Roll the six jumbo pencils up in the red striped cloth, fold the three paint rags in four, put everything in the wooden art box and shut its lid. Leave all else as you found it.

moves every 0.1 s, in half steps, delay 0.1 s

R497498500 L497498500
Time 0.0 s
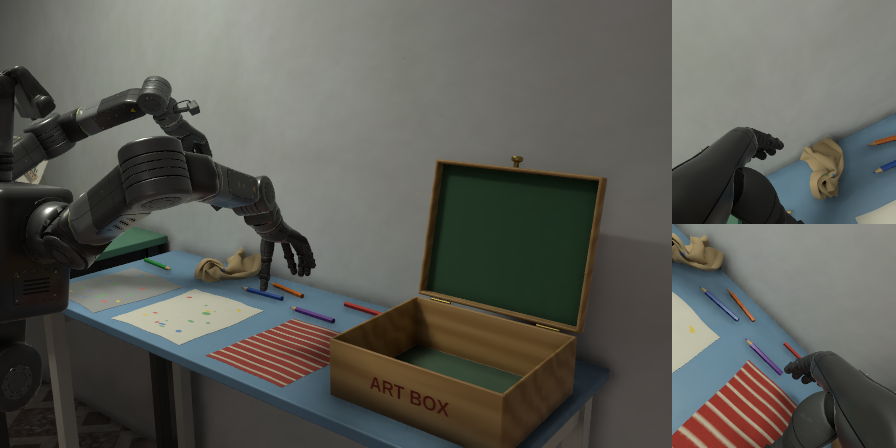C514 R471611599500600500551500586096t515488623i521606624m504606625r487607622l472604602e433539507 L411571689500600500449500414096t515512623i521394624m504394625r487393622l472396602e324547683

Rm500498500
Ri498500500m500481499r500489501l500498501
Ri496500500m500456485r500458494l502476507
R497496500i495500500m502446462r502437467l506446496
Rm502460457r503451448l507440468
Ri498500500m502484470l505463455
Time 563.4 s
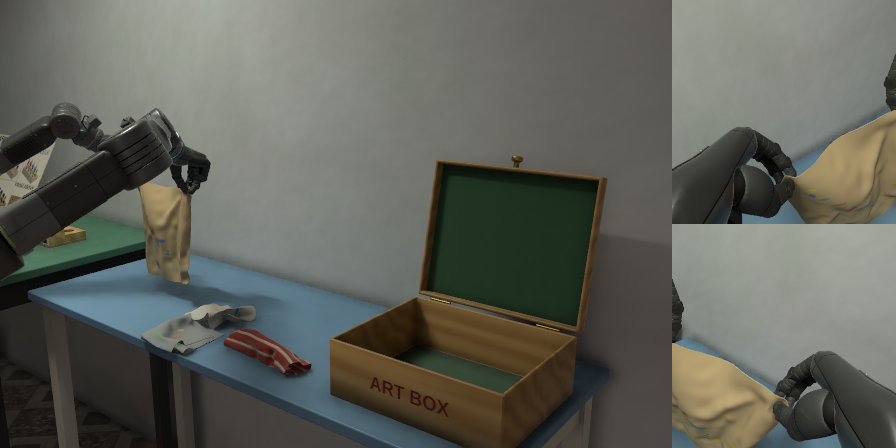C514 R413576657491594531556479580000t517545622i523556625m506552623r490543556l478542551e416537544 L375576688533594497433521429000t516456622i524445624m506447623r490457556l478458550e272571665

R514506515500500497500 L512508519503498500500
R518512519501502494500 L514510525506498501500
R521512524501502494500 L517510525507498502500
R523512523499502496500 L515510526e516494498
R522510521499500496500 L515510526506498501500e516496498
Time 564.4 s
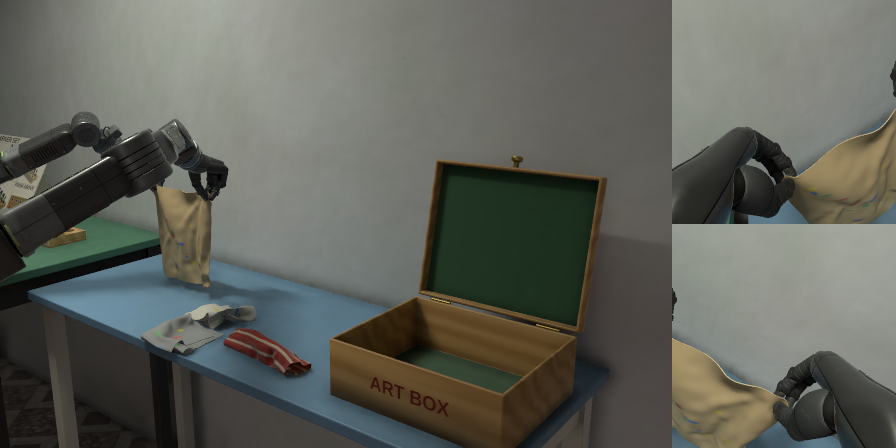C514 R423583669497595531556475579000t517545622i523556625m506552623r490543556l478542551e413544554 L383583701531595503433524430000t516456622i524445624m506447623r490457556l478458550e280572664

R512518516500500497500 L515516516504500499500
R509518508e494508515 L510518510
R501520502 L504520502
R496520495500500500500 L498522497500498503500
R491524489498500501500 L493524491
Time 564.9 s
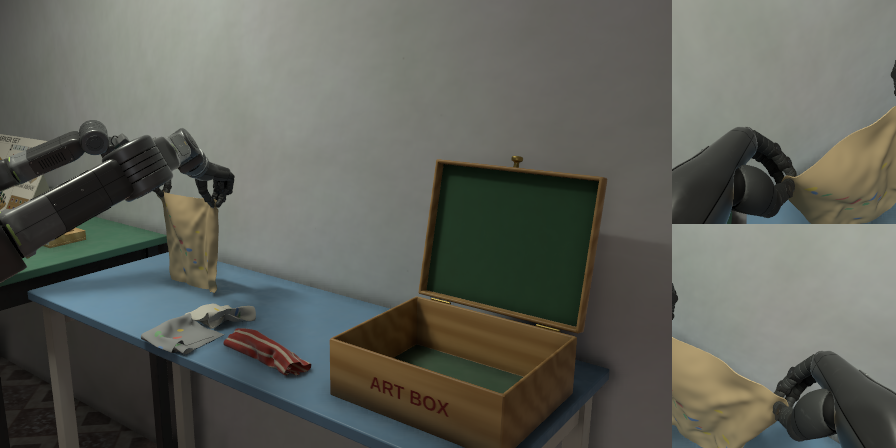C514 R425588671498595531556475579000t517545622i523556625m506552623r490543556l478542551e412545557 L386588704531595505433525430000t516456622i524445624m506447623r490457556l478458550e282574664

R489526483497500502500 L488522484497500502500
R487526480497500502500 L485524481
R484524479497500502500 L484524479497500502500
R483524478497500502500 L483526478497500502500
R483522478497500502500 L483524478497500502500
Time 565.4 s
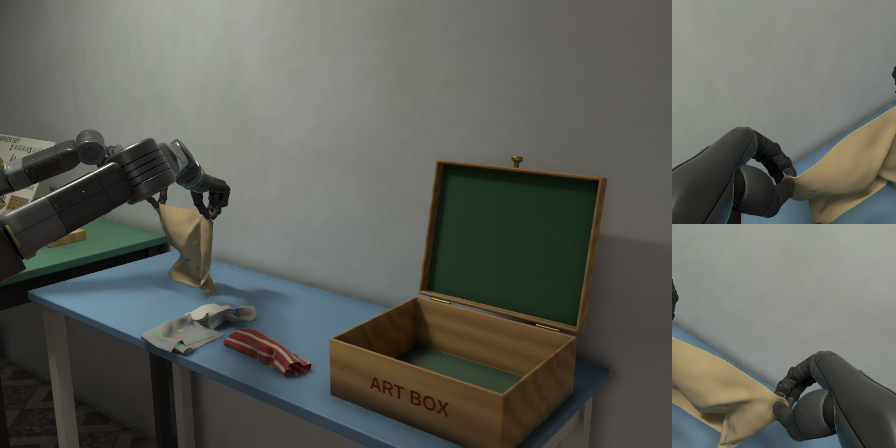C514 R422595667497596529556478580000t517545622i523556625m506552623r490543556l478542551e415547554 L382595700529596502433522429000t516456622i524445624m506447623r490457556l478458550e278578665

R483522478497500502500 L483524478497500502500
R483522478497500502500 L483522478497500502500
R482524476497500502500 L483522478497500502500
R483524478497500502500 L483522478497500502500e481506502
R483522478497500502500e502498496 L483522478497500502500
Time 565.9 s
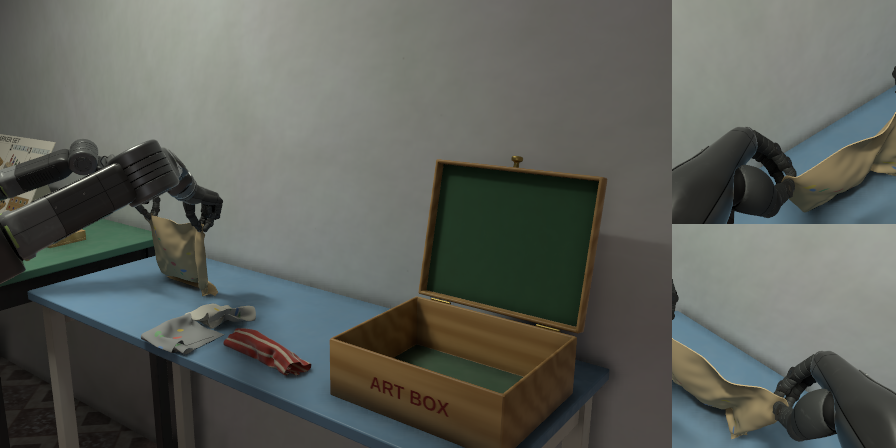C514 R418601662495596527557481580000t517545622i523556625m506552623r490543556l478542551e416547552 L378601695527596500433519428000t516456622i524445624m506447623r490457556l478458550e274581665

R483522478497500502500 L483522478497502502500
R480520478 L483522478497502502500
R483524478497500502500 L482522476497500502500
R483524478 L483522478498500504500
R483524478497500502500 L483522478498500504500
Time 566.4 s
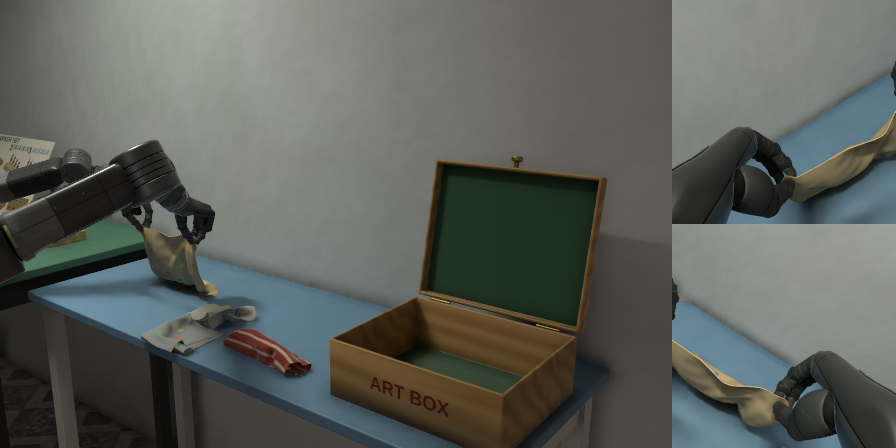C514 R413608657493597524557484580000t517545622i523556625m506552623r490543556l478542551e418547549 L374608689525597498432516428000t516456622i524445624m506447623r490457556l478458550e268584666

R482522476497500502500 L483524478497500502500
R483522478497500502500 L483524478497500502500
R483522478498500504500 L483522478497500502500
R481524479497500502500 L483522478497500502500
R483522478497500502500e502500496 L483522478497500502500
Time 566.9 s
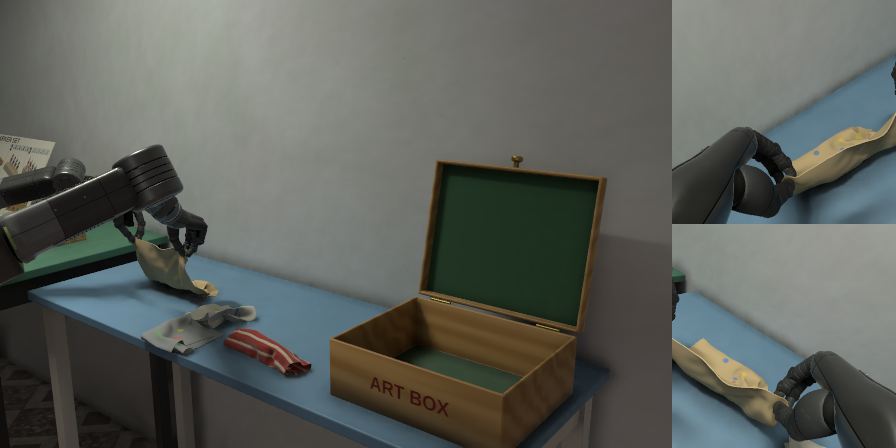C514 R409613652491597522558487581000t517545622i523556625m506552623r490543556l478542551e419548547 L370613684523597495432513428000t516456622i524445624m506447623r490457556l478458550e264586665

R482520476497500502500 L482520476
R482516476 L480516475498500501500
R480514475497500502500 L479516473497500502500
R479510473 L480510475
R478506472 L479506473
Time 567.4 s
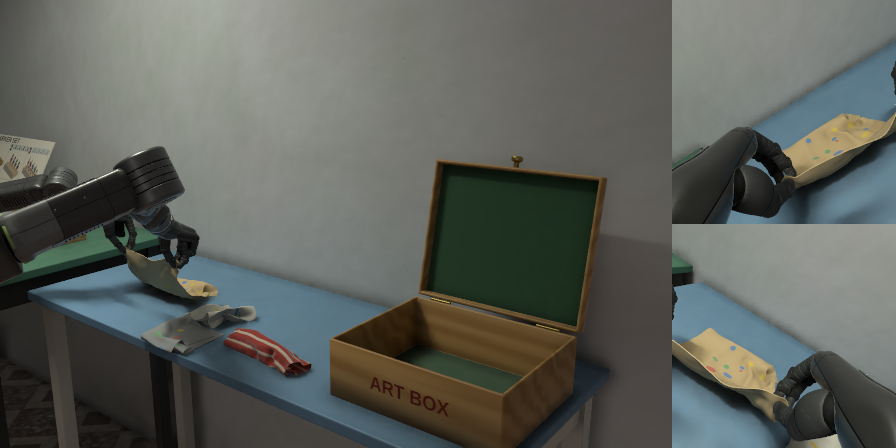C514 R404619646489597519558490581000t517545622i523556625m506552623r490543556l478542551e421549545 L365619678522597493432510427000t516456622i524445624m506447623r490457556l478458550e259588665

R477504470498500501500 L478504472498500501500
R475502471 L477502470
R475502471498500501500e501492489 L477502470497500502500
R478502472498500501500 L475502471e483496501
R479502473 L479500473e484494499
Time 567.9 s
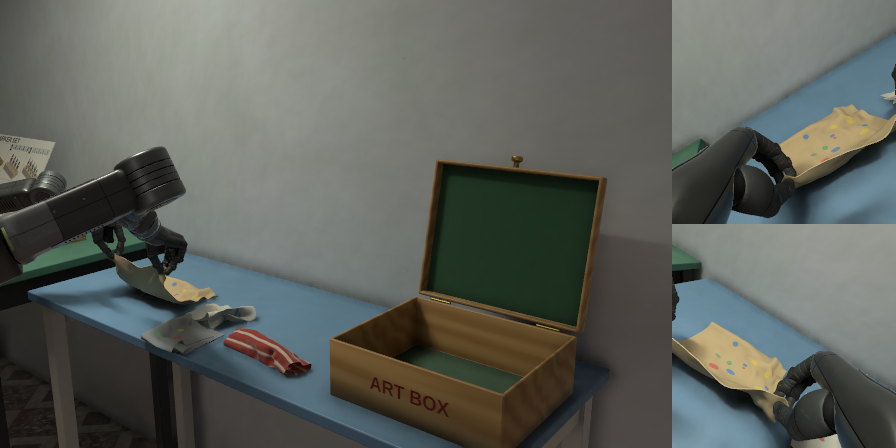C514 R398620639488598518558492581000t517545622i523556625m506552623r490543556l478542551e422548542 L359620671520598491432508427000t516456622i524445624m506447623r490457556l478458550e254589665

R482500476498500501500 L482498476498502501500
R485500481 L485500481
R490502487 L490500487
R494500492 L497498492
hold
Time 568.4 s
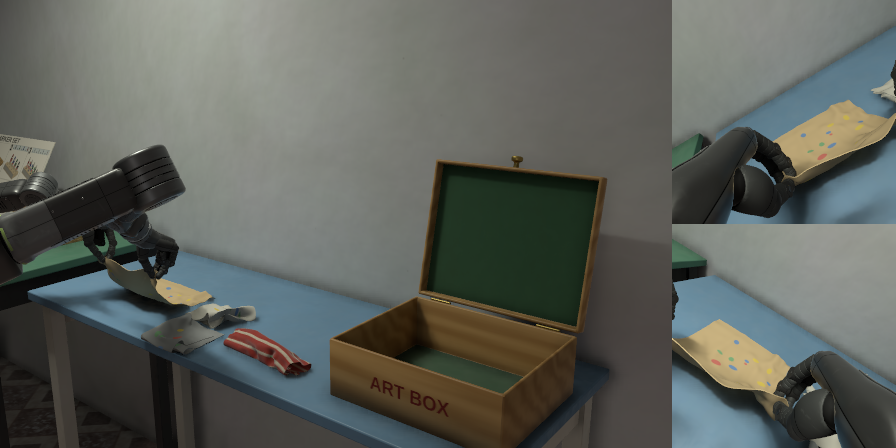C514 R395621635488598518558493581000t517545622i523556625m506552623r490543556l478542551e422548541 L356621667520598490431507428000t516456622i524445624m506447623r490457556l478458550e251589664

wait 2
L499498498
hold
R502496503498498501500 L502496503501500502500
R507494509 L508494507
R512492516497500502500 L514490515500500503500
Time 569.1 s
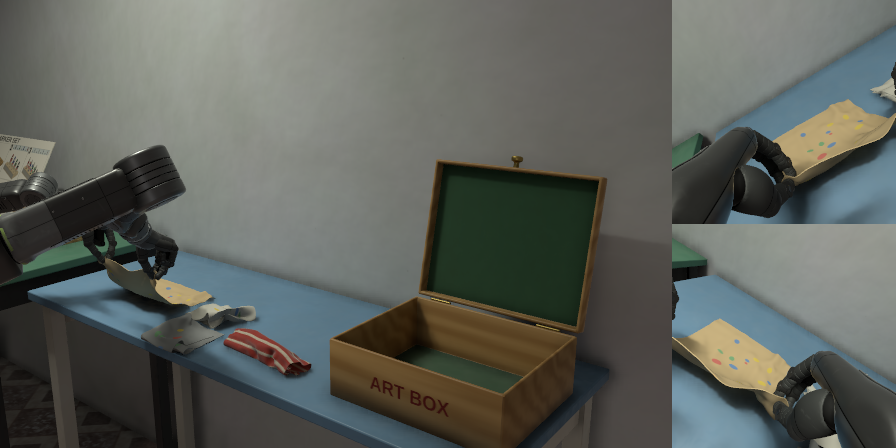C514 R395621635487598517558494582000t517545622i523556625m506552623r490543556l478542551e422547541 L356620668519598491431507428000t516456622i524445624m506447623r490457556l478458550e252588664

R518492519497500502500 L518490519497500502500
R520492522497500502500 L520490525497500502500
R520494522497500502500 L520492525497500502500
R518494524498500504500 L521494524497500502500
R518496524498500504500 L521494524497498502500
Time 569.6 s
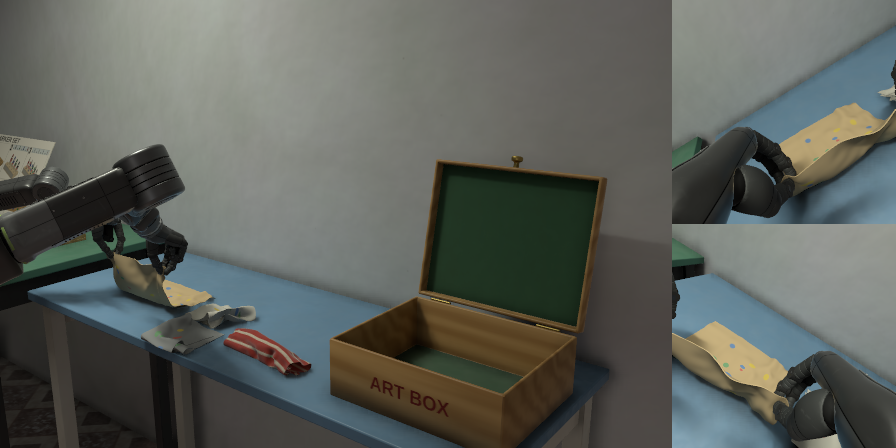C514 R400619641485598514558497582000t517545622i523556625m506552623r490543556l478542551e421548544 L361619674517598488431503428000t516456622i524445624m506447623r490457556l478458550e258588665

R520498522497500502500e494504518 L520498522497500502500
R520500522497500502500e492504522 L518498524497500502500
R519502521497500502500 L518502524497500502500e526494500
R517504522497500502500 L518502524
R519504521497500502500 L517504522500500503500
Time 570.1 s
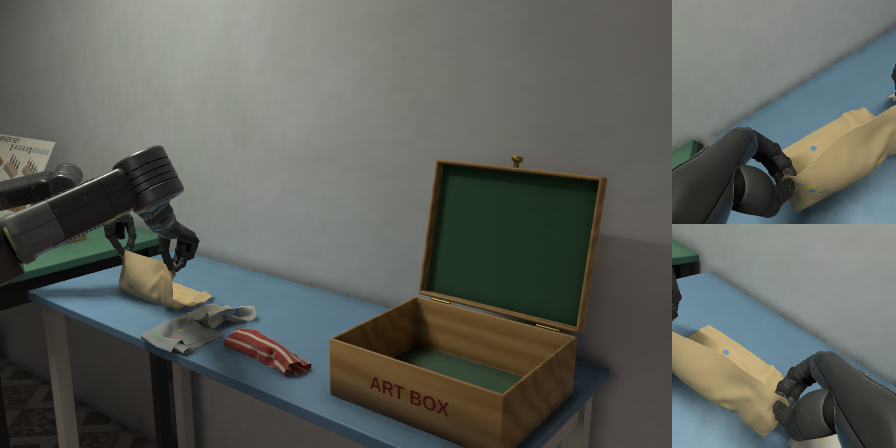C514 R404620647482598511557502582000t517545622i523556625m506552623r490543556l478542551e419549548 L366619680514598485431499427000t516456622i524445624m506447623r490457556l478458550e264586665

R516506521 L517508522497500502500
R518508519497502502500 L519506521497500502500
R518508519497502502500 L517508522497500502500
R515510519497500502500 L516508521497500502500
R515510519497500502500 L516510521497500502500
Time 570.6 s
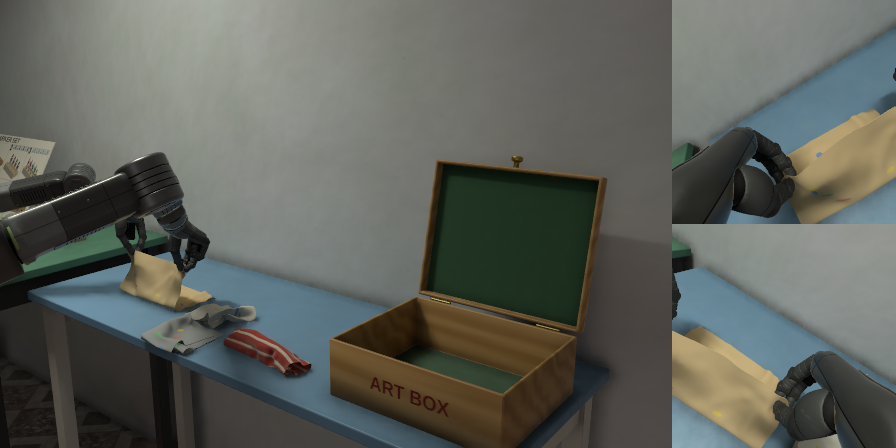C514 R409622653480598508558505581000t517545622i523556625m506552623r490543556l478542551e418554553 L370622686512598482431495428000t516456622i524445624m506447624r490457556l478458550e270587665

R516514518497500502500 L516512518497500502500
R515514516497500502500 L515514516498498504500
R514514517 L514514517498498504500
R514514517497500502500 L514514517497500502500
R512516516 L512516516497500502500
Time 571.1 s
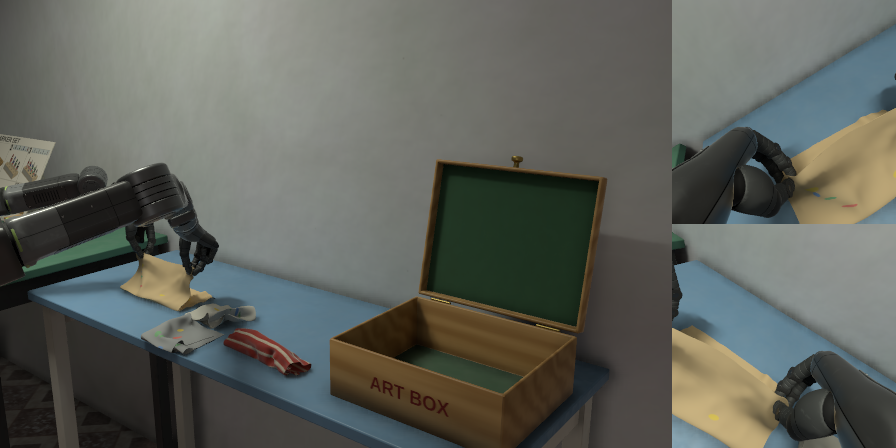C514 R412626658478597505557509581000t517545622i523556625m506552623r490543556l478542551e417559558 L374625691509597480432491427000t516456622i524445624m506447624r490457556l478458550e277588664

R511518514497500502500 L512520516497500502500
R511518514498500504500 L511520514497500502500
R510518513498500504500 L511520514497500502500
R511520511497500502500 L510520513
R510520510497500502500 L509520511497500502500
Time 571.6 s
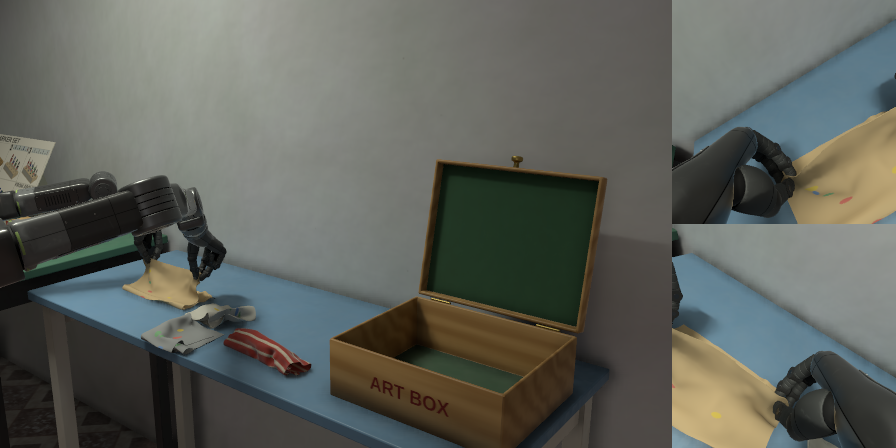C514 R415631661475597502557513581000t517545622i523556625m506552623r490543556l478542551e415564562 L377630695507597476432487428000t516456622i524445624m506447624r490457556l478458550e282589663

R509522511497500502500 L509522511
R507522509497500502500e484522522 L507522509498500504500
R506522508497500502500 L506522508498500504500
R505520506 L505520506497500502500
R502518503498502501500 L504518505
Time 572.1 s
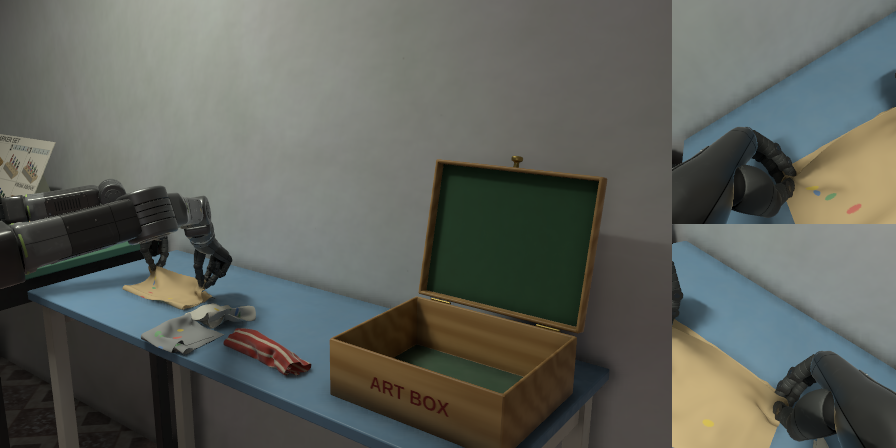C514 R417637664472596499556517581000t517545622i523556625m506552623r490543556l478542551e412570567 L379637698504596474432484428000t516456622i524445624m506447624r490457556l478458550e287591661

R501516502498500501500 L502516503498500501500
R503510500498500501500 L501510502
R503508500498500501500 L500506500
L502502499
hold
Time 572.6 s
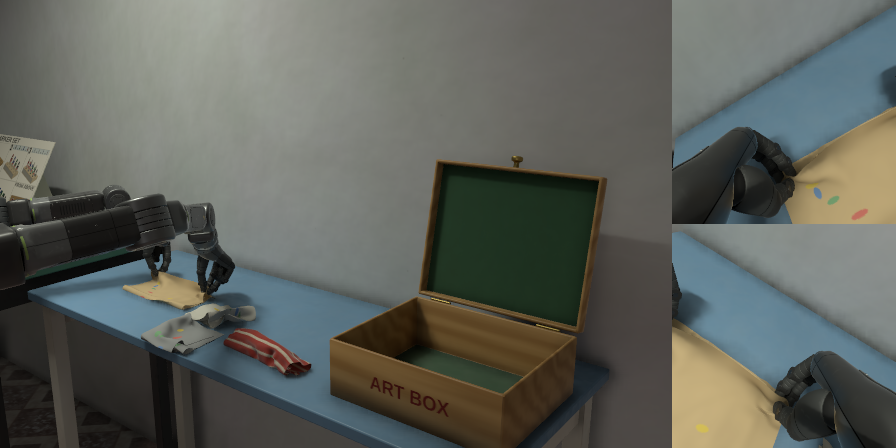C514 R418641666471596498557519580000t517545622i523556625m506552623r490543556l478542551e410573569 L380641699504596472432482429000t516456622i524445624m506446624r490457556l478458550e290592660

L499498498498500501500
hold
hold
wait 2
L500496497
R500498500t500508497i499494498m500497499r500499501l500499501 L503496500t501491496i499505498m500504498r500501502l500501501
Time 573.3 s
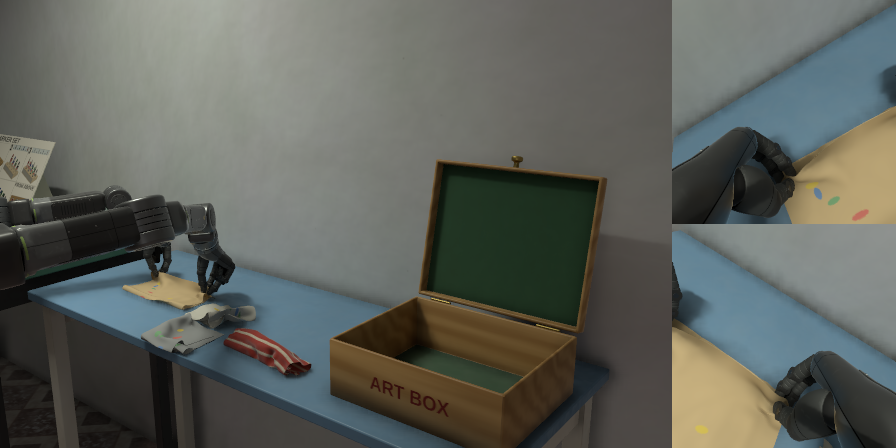C514 R418641666471596498556519580000t517545622i523556625m506552623r490543556l478542551e410574569 L380641700503596471432481429000t516456622i524445624m506446624r490457556l478458550e291592660

R502498503t499497500i500500499m500504501r500498505l501499504 L504498502t500502500i500499500m500497500r500502506l501501503
R504498505t498490502i501503500m500507502r500499506l501498507 L505498504t500509502i500496501m500494501l501501505
R506498505t498484503i501508501m500513503r500499504l501499504 L505498504t499516503i500490501m500489502r500501507l500501504
R506498505t499489502i501505501m500507501r500500502l500500502 L506496505t499510502i500495501m500494502
R505496506t500490501i500507501m500507501r500500502l500500502 L506494505t500509501i500493501m500493501r500500504l500500502
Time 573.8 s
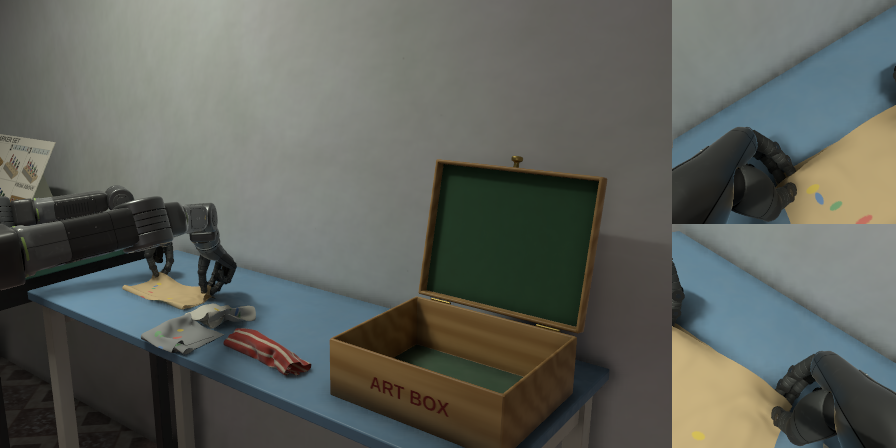C514 R419641667471596498557519580014t515533624i524562625m506562625r490541562l479540557e408575571 L381641701503596471432481429014t515467624i524438625m506438625r490460563l478460556e294592659

R505492506t500498500i500502500m500501500r500500502l500499502 L506492505t500502500i500499500m500499500l500500502
R505486506t500494500i500506500m500506500r500500502l500500502 L506486505t500507500i500494500m500494500
R504482505t500499500i500501500m500501500r500500502l501500501 L505482504t500501500i500499500m500499500l500500502
R502474503t500493500i500506500m500506500 L505474504t500506500i500494500m500494500
R503466500t500498500i500502500m500502500r500499501 L503468500t500501500i500499500m500499500
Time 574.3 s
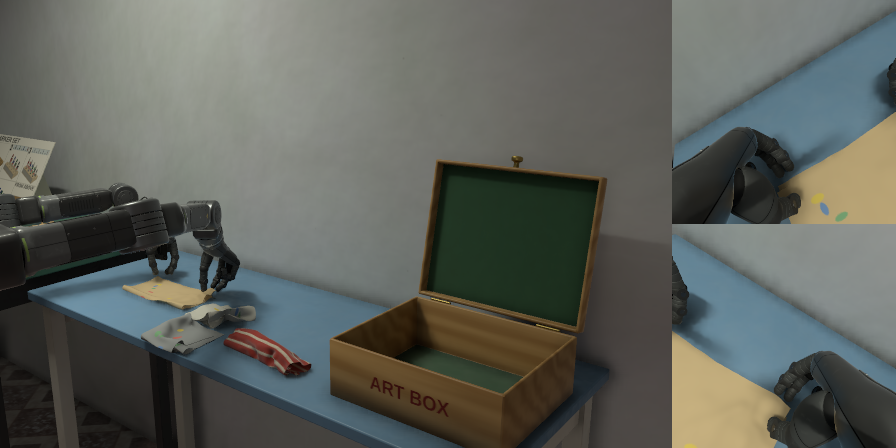C514 R421639669471596498556519580027t515526624i524568626m506568625r490541565l478539559e406576574 L383639703503596471432481429026t515474624i524433626m506432626r490460566l478460558e297590658

R500456497t500495500i500505500m500505500 L499456498t500506500i500495500m500495500l501501500
R495452491 L494452492t500504500i500496500l501501500e495474506
R491452485 L487452487
R487458480e513464485 L485458484l500500501
R491474485e507478489 L487472487
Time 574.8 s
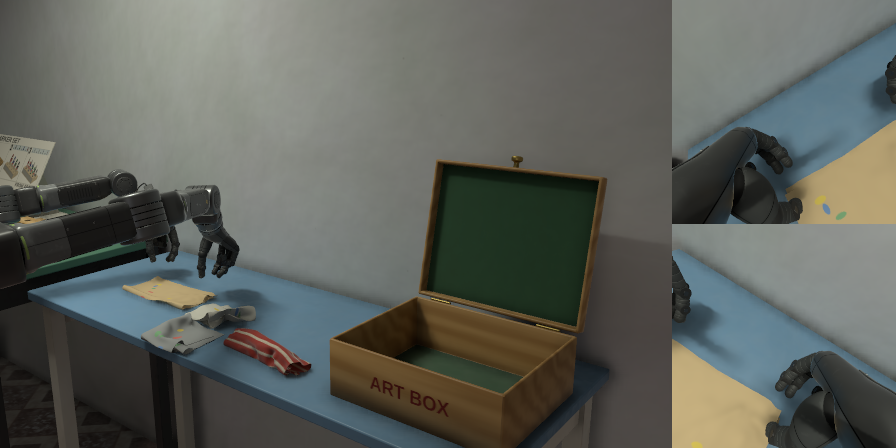C514 R420629668471596498557519580037t515521624i524573626m506573626r490540566l479539560e408568571 L382629702503596472432481429037t515479624i524427626m506427626r490460566l479461559e294584660

R494488492
hold
hold
hold
hold
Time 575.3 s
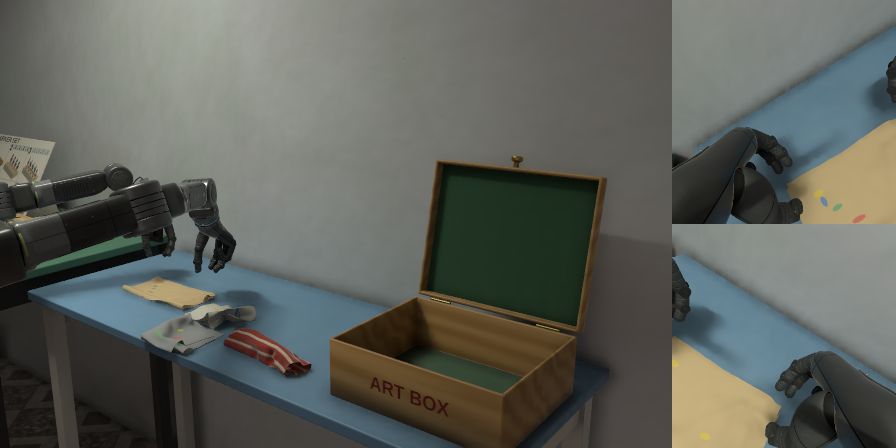C514 R419627667471596498557519580037t515521624i524573626m506573626r490540566l479539560e409567570 L381626701503596471432481429038t515480624i524427626m506427626r490460566l478460560e293584660

hold
R500496497 L499496496
R500496497 L499496496
R498496497
hold
hold
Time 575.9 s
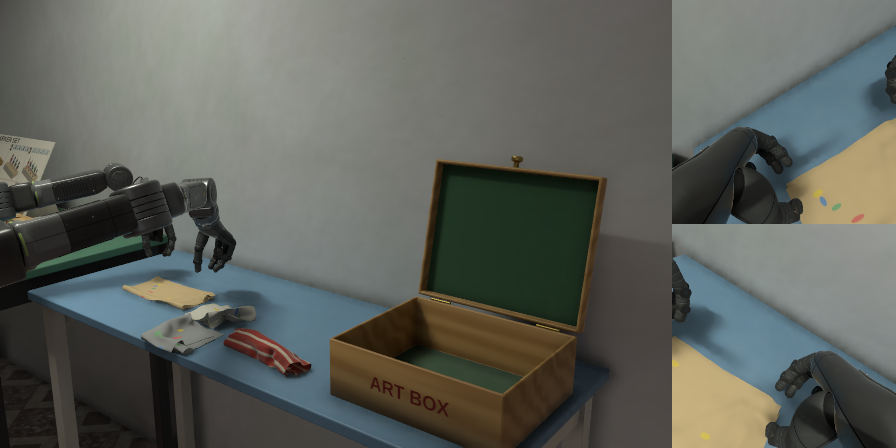C514 R419626667471596498556519580037t515521624i524573626m506573626r490540566l479539560e409567570 L381626701503596471432481429038t515480624i524427626m506427626r490460566l478460560e293584660

hold
R495500494498498501500 L497500492500498500500
R490504490500496503500 L492504486
R483510488498492504500 L487510480499498498500
R478512484499488506500 L483514475496496498500
R473514485498488507500 L483516472495496496500
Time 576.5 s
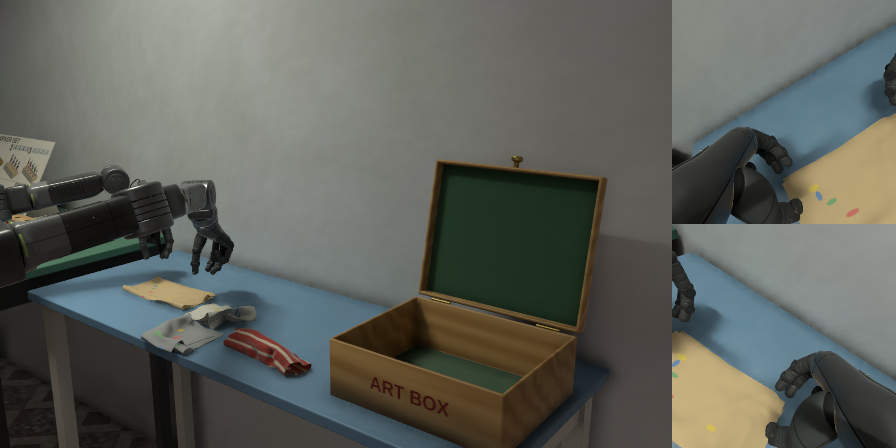C514 R417628666469595495553521582038t515521624i524573626m506573626r490540566l479539560e410567569 L379628698504596471433481428038t515480624i524427626m506427626r490460566l478460560e290585661

R475514484498488507500 L483516472496496498500
R475514484496488505500 L485514471496496498500
R476514483496488505500 L485514471496496498500
R475516481498488507500 L483514472496496498500
R475516484498488507500 L483514472496496498500
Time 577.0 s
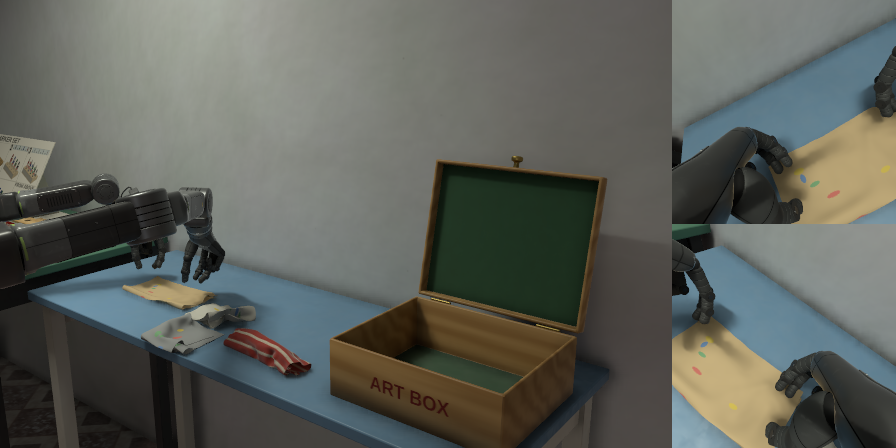C514 R410632662465593489542526587038t515521624i524573626m506573626r490540566l479539560e412571567 L375633691507594468436480426038t515480624i524427626m506427626r490460566l478460560e281590663

R475514484499488506500 L483516472493496498500
R476514486499488506500 L486516473495496496500
R482518486498490504500 L487520477496496498500
R486522488498492504500 L491520482
R492522493e496512505 L494524489
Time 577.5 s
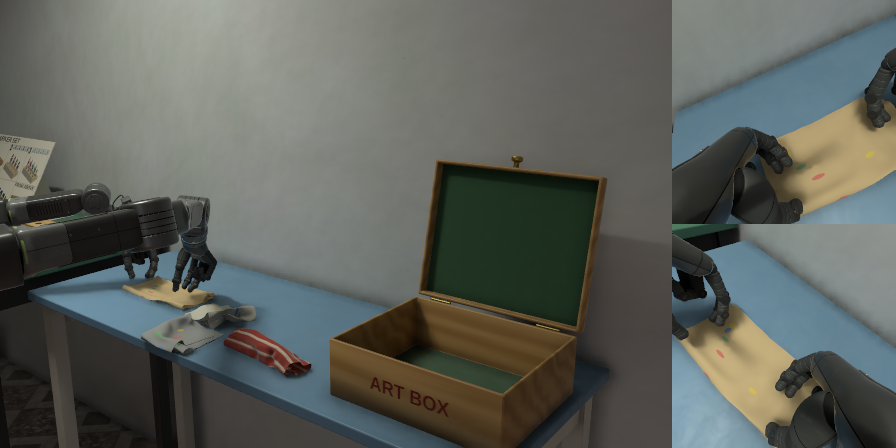C514 R405637659462591485533529590038t515521624i524573626m506573626r490540566l479539560e413573566 L372637685510593465438478425038t515480624i524427626m506427626r490460566l478460560e276593663

R496522495 L496524495
R499516498 L499518498
R499512498 L499512498
R499504498
Lm500499500
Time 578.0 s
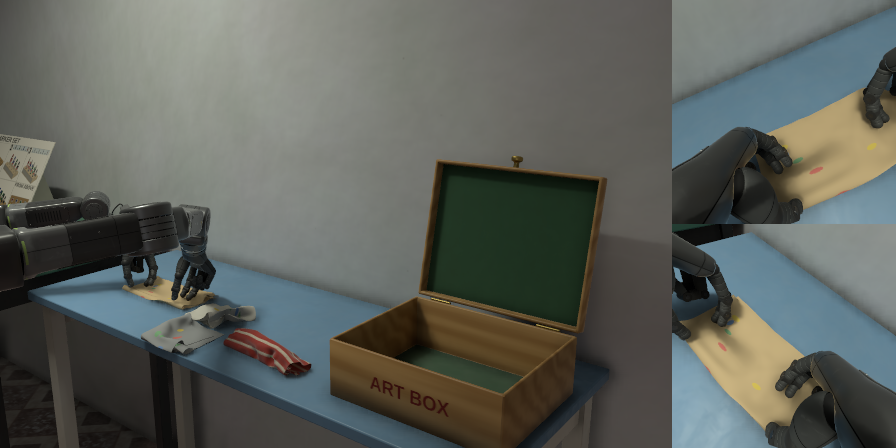C514 R404641658462591484532529590037t515521624i524573626m506573625r490540566l479539560e413576566 L372642685510593464438478425037t515480624i524427626m506428625r490460566l478460560e275596663

hold
hold
R500498497 L500500497
hold
R500500497m501501500
Lm500498501
R500500497
Rm500501500
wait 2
Lm500497501
R499500498m499502501 L500502497497498500500
R498502497
hold
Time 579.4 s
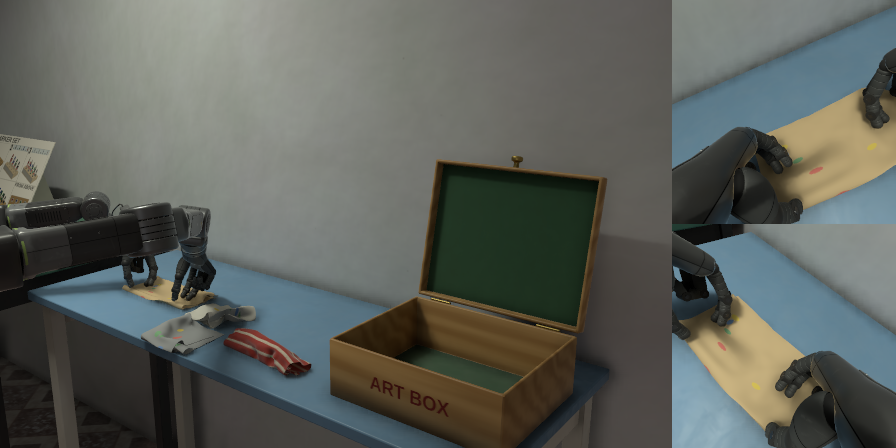C514 R404642658462591484532529590037t515521624i524573626m506573625r490540566l479539560e413576566 L372642685511593464438478424038t515480624i524427626m506427625r490460566l478460560e275596663

R498504497
hold
R496504495 L500500497498502501500
R494502489498502501500
R492502483498504501500m500503502 L502500496498504501500m500496502
R488502479500504500500 L504500495498506501500
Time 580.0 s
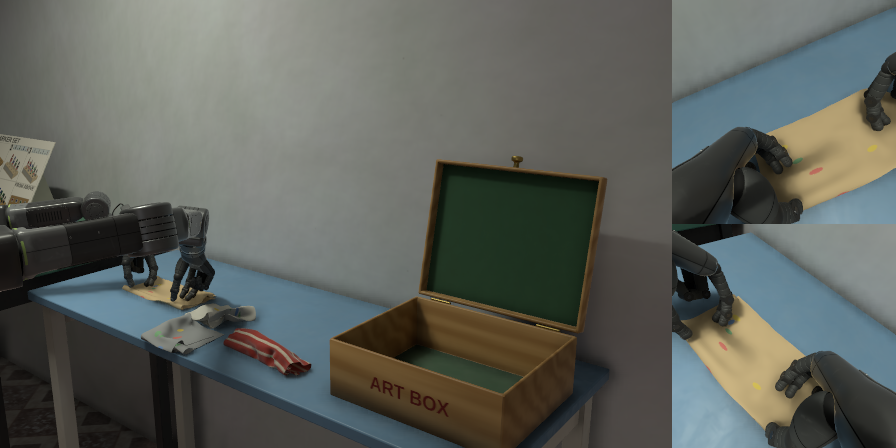C514 R404642658461591485533529590037t515521624i524573626m506573625r490540566l479539560e413576566 L372642685510592463438477425038t515480624i524427626m506428625r490460566l478460560e275596663

R486500475500506500500 L505500494498508501500
R485500474500506500500m500503501 L506500495498508501500
R483500472498506501500 L506500495498508501500m500496501
R481498472498508501500 L506500495498510501500
R481498472500508500500 L508500494498510501500m500495501
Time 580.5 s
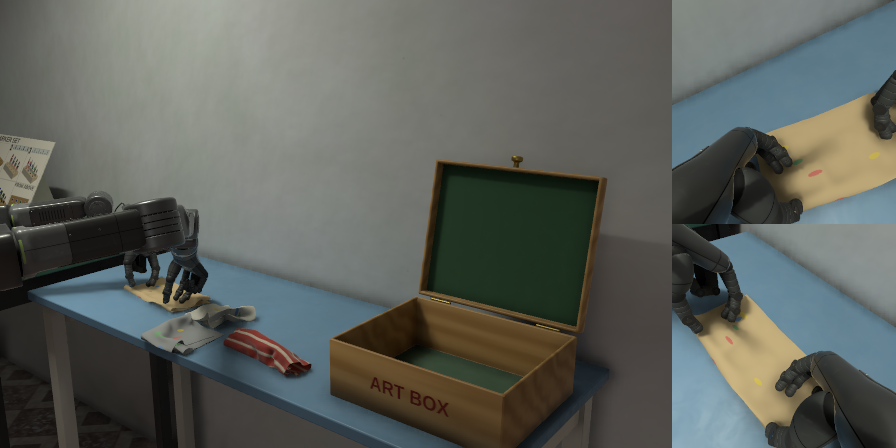C514 R400641652461591487538528588039t515521624i524573626m506575626r490540566l479539560e418572559 L373642684507592462433476430038t515480624i524427626m506427625r490460566l478460560e278596662

R481496472500508500500m500500501 L508500494498510501500
R482496474500506500500 L509500493500508500500
R480496475500508500500m500499500 L509500493500508500500
R479496476500508500500 L511500491498510501500
R479498476500508500500m500499499 L510498490498510501500
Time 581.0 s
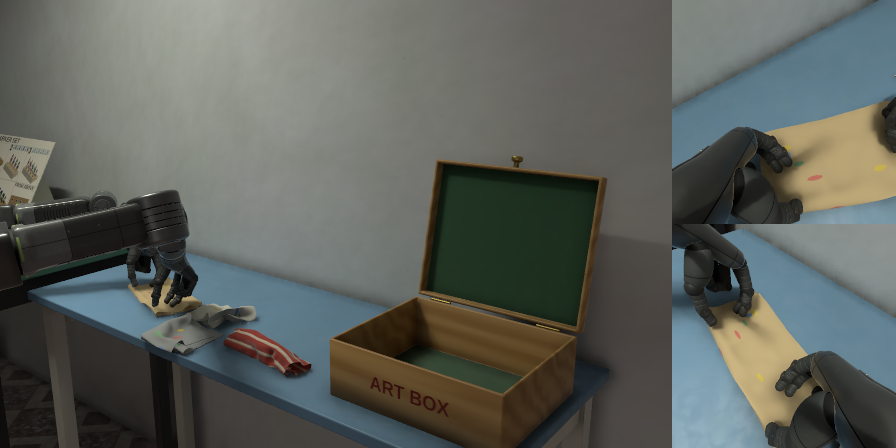C514 R396641646460591490543528586038t515521624i524573626m506575626r490540566l479539560e420568555 L375642683504592461429476434038t515480624i524427626m506426625r490460566l478460560e280596662

R477500477500506500500 L510498490498510501500
R476502478500506500500 L510500490498510501500m500497502
R476502478500508500500 L510500490498510501500m500498501
R477504477500508500500 L511498489498508501500
R476504478502506499500 L510498487498508501500m500498501
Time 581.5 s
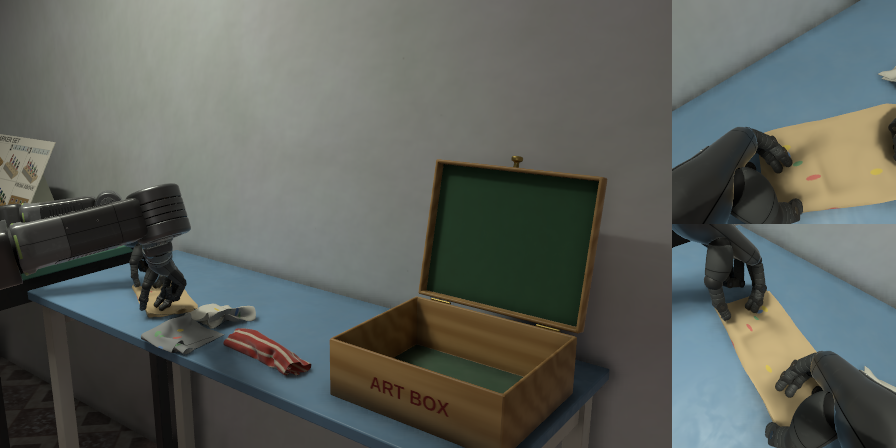C514 R390642641460591493549528583038t515520624i524573626m506573625r490540566l479539560e421565553 L378641682500592460424474441038t515480624i524427626m506426626r490460566l478460560e284596661

R476504478500506500500 L512498486498510501500
R477502480500508500500 L512498486500510500500
R477498480500508500500 L513498487500508500500
R478498482500508500500 L512498486498508501500m501499501
R478496482500506500500 L512496486498510501500m501499500
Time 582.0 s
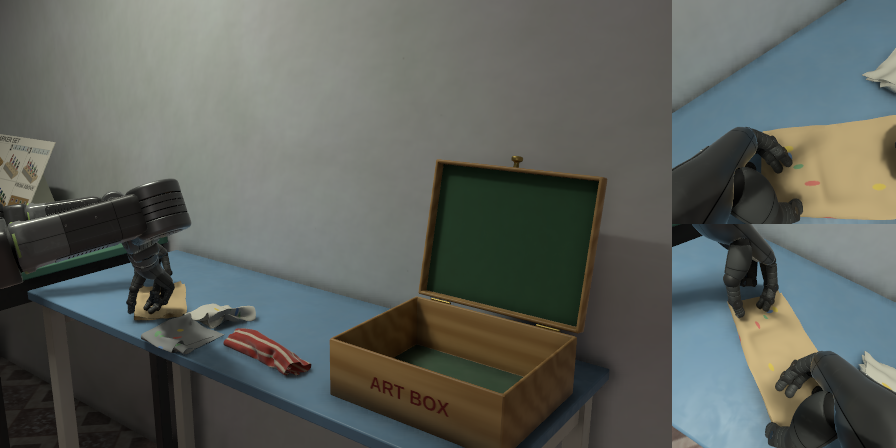C514 R385642637460592497554526580038t515520624i524573626m506573625r490540566l479539560e422563551 L381641679496592460420473447038t515480624i524427626m506426626r490460566l478460560e288595660

R479496483500506500500 L511498484498510501500
R478496484500508500500 L512498483500508500500m500499500
R476496486500508500500 L511496484501508502500
R476498486500508500500 L511496484501508502500
R476500486500506500500 L511498481498508501500m499500500
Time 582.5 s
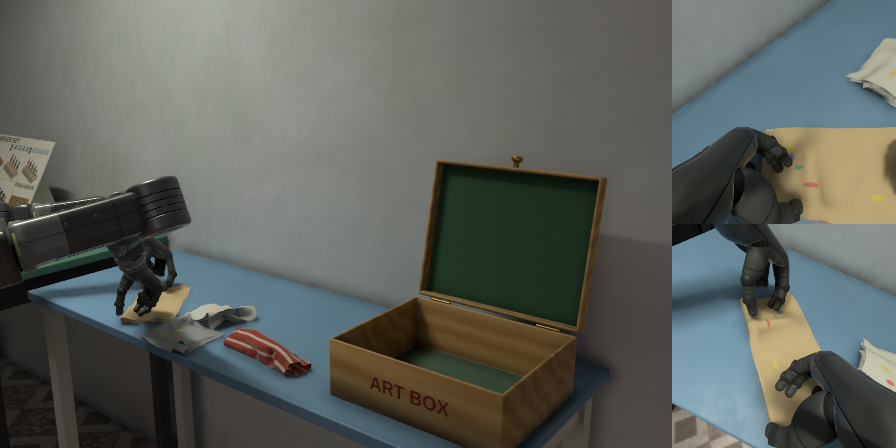C514 R379641633460592500560526576038t515520624i524573626m506574625r490540566l479539560e422562551 L384641675492591460416472454039t515480624i524427626m507425626r490460566l478460560e293595659

R475502487500506500500 L510498480498508501500m500501499
R475504487500506500500 L510498480498510501500
R475504487502508499500 L511500479500510500500m500501500
R477502487502508499500 L511500479500508500500
R477498487500508500500 L510502477500508500500
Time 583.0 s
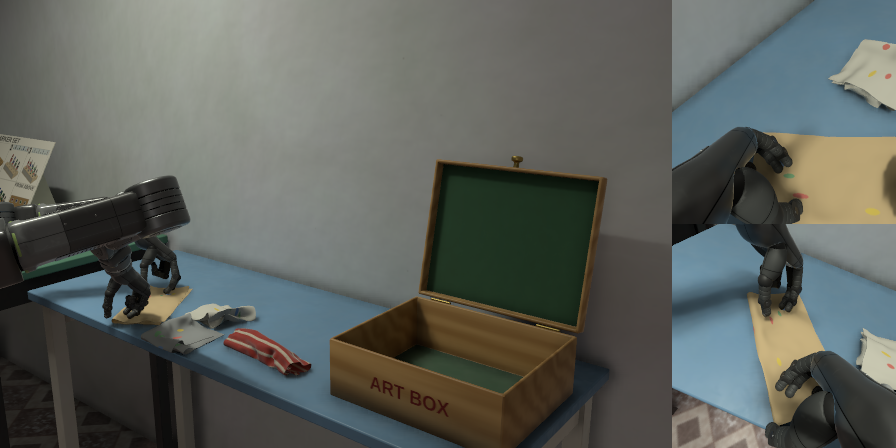C514 R374642630461592503565525572038t515520624i524573626m506573625r490540566l479539560e421562552 L387641671488591460413471460038t515480624i524427626m506427625r490460566l478460560e296595657

R479498489500508500500 L509500475500508503500
R480498490500508500500 L509500475500510503500
R480498490500506500500 L510496477498510501500
R480496490500506500500 L510496477500508500500m500498500
R478498492500506500500 L509496475500508500500
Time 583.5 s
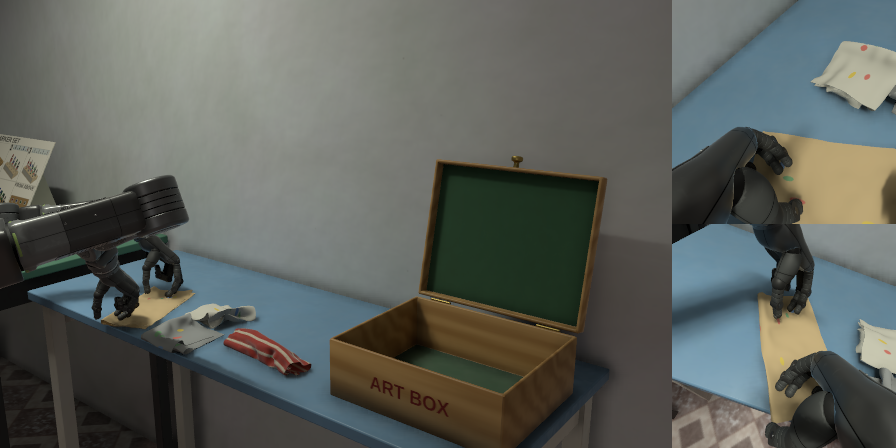C514 R369642628461592506569525568038t515520624i524573626m506574625r490540566l479539560e420562554 L389641665484591461410470468038t515480624i524427626m506427625r490460566l478460560e300595655

R478498492500508500500 L507496477500508500500m500498500
R481498495500508500500 L507496477498508501500
R484500495 L506498478498506501500m500500501
R486502495500504500500 L504500482501506502500m500501500
R489502496 L502502486
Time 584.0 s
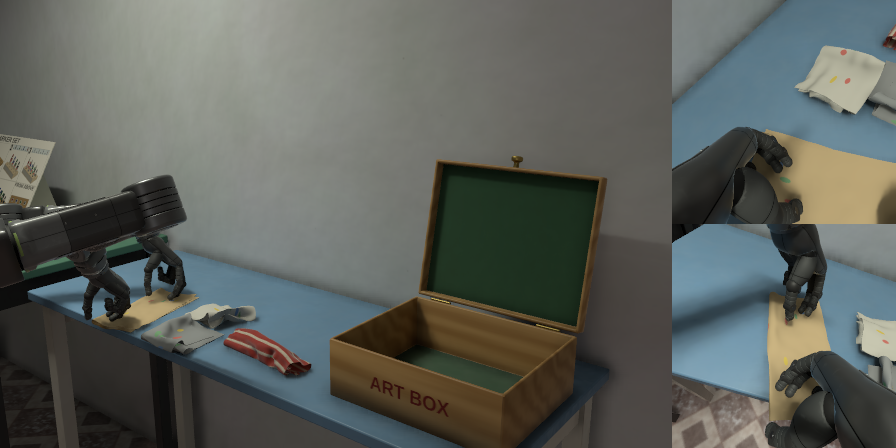C514 R365642627462592508573525564038t515520624i524573626m506574625r490540566l479539560e419562556 L391641660481590461409469473038t515480624i524427626m506426626r490460566l478460560e302595654

R492502496499502498500 L500500490500502500500
hold
R497500500500500500500
hold
R499500498 Lm500499501
hold
L499500498m500498501
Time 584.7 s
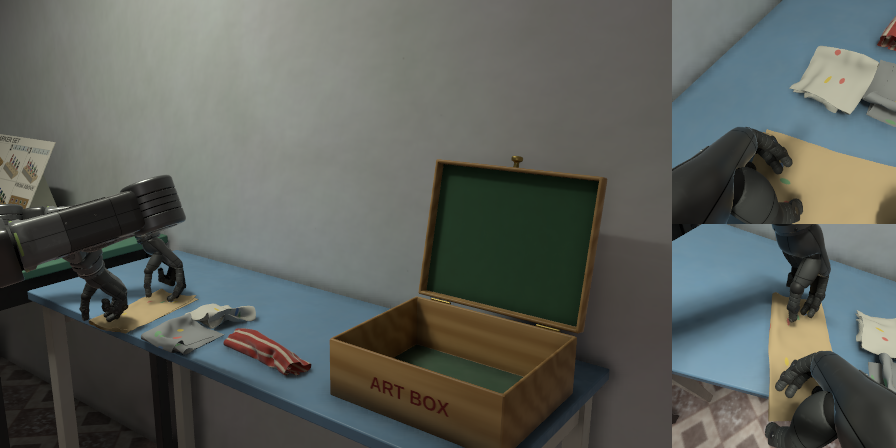C514 R364642627462592508574524563038t515520624i524573626m506573625r490540566l479539560e418563558 L391641659480590462409469474038t515480624i524427626m506427625r490460566l478460560e302596654

R499502498 L499502498
R499504498m500501501
hold
R496502498 L498502497
R493502501
R488500504 L498502494m501497501
R483500508m500503502 L498502491
R482498509 L499502488
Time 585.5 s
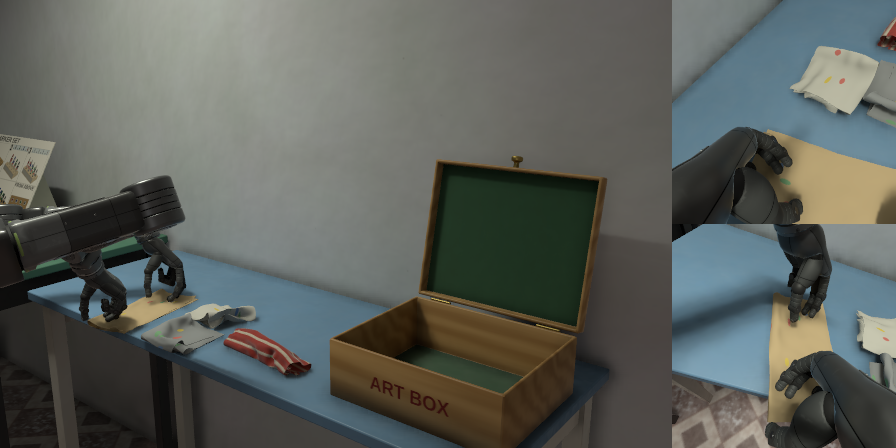C514 R363642627463592508574524563037t515520624i524573626m506572625r490540566l479539560e417563558 L392641659481590462408469474037t515480624i524427626m506428625r490460566l478460560e302596654

R482496509 L499500488m500496501
R482496509 L498500491
R480496510m500503501 L498500491
R483496511 L500500490
R486496508m500502500 L500500490
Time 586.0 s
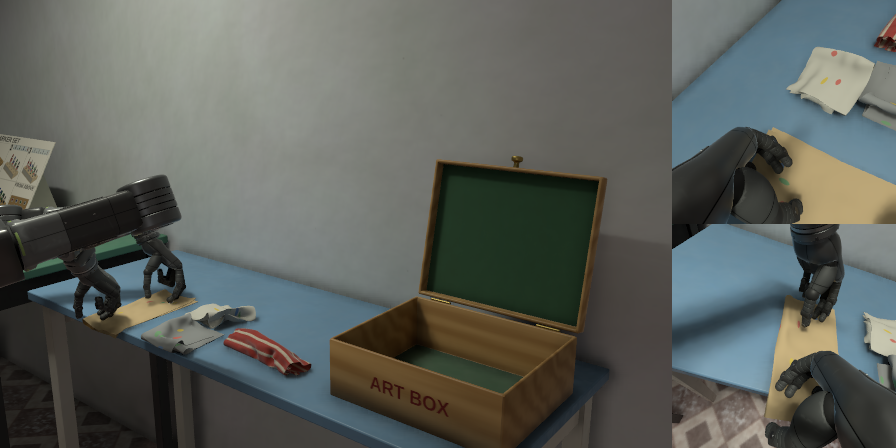C514 R358641630462592508574524563038t515520624i524573626m506574626r490540566l479539560e414563563 L392641657481590462409469474038t515480624i524427626m507427625r490460566l478460560e302596654

R491496505
R496498501 L498500494m499497501
Rm500499499
Rm500498499
R499498498
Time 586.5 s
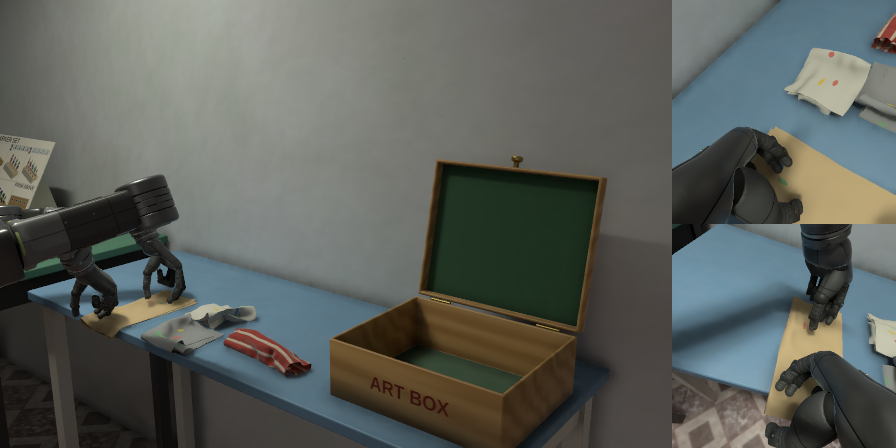C514 R357641631462592508574525563038t515520624i524573626m506574625r490540566l479539560e413563564 L392641656481590462408469474038t515480624i524427626m506426625r490460566l478460560e302596654

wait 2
R499484498t500499500i500501500 L498486497t500501500i500499500m501497502
R500472497502500499500t500498500i500502500m500501500 L496472498500500500500t500502500m501496502
R509468488508496497500 L485464497502494493500i500499500m501497501
R518478478512492493500t500498500i500502500m500502500 L471470492505486486500i500499500m500500499
R526488472518490491500 L460482491505480484500i500499500m500502499
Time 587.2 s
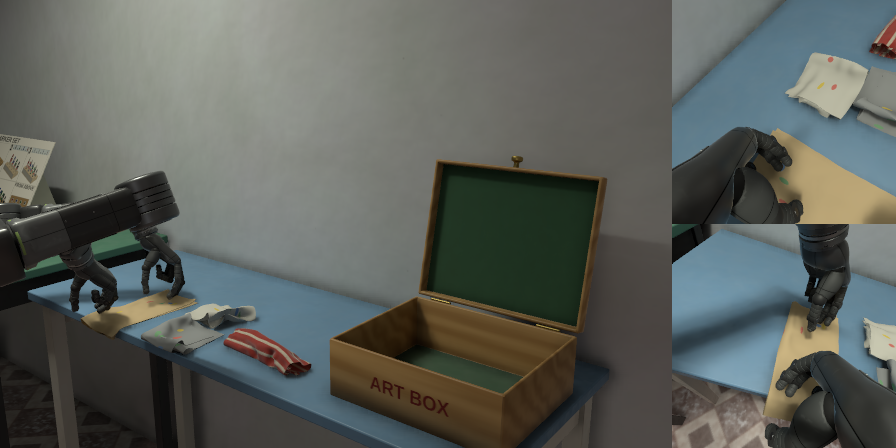C514 R357637630463592510573523564041t515519624i524575626m506574625r490540566l479539560e414561562 L391637656482591462408471473042t515481624i524426626m507422627r490460566l478460560e300595655

R529492469520490490500t500498500i500502500m500502500e530500454 L456488489505480481500t500501500i500498500m500501499
R531496468521488491500e529506452 L456490489505480481500
R531496468521488491500t500498500i500502500m500502500e529508449 L455490487505478481500t500502500
R530498467520488490500 L455492487505478481500m500499500
R530496467520488490500t500498500m500502500 L456490489505478481500t500502500i500499500
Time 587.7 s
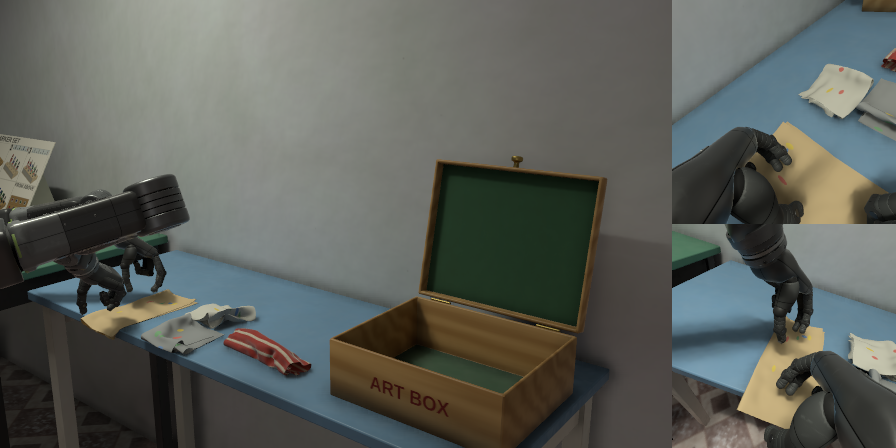C514 R366636623469592523567504574046t515517624i524577626m506577625r490540566l479539560e423562548 L380634653506594466412489453044t515483624i524424626m507424626r490460566l478460560e276601662

R531498465520488490500i500501500 L455492487505480481500m500499500
R528498468521488491500t501498500i500502500m500502500 L455492487505480481500i500498500m500498500e432510497
R523500472521488488500m500501500 L455492487505478481500e432510494
R516502475521490488500t500498500m500501500 L455492487504478479500t501502500i500498500
R507506479520494487500m500501500 L458496485505480481500
